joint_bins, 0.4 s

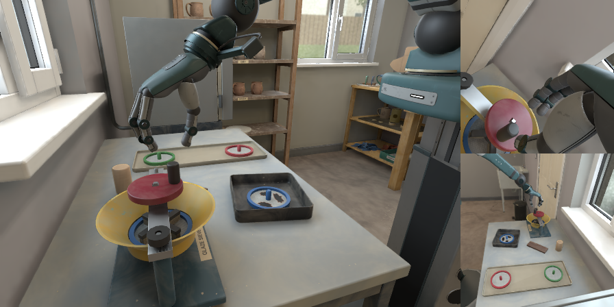R joints -25 44 86 9 0, 672 300 1070, 5 2 -100, 91 42 5, 39, tips 15 20 124, 24 74 126, 6 75 125. Torso joints 774. Camera 564 688 1198, 2 -93 -36, -100 -2 -1

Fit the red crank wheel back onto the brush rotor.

128 111 134 139 128 106 128 128 128 128 128 128 128 128 128 128
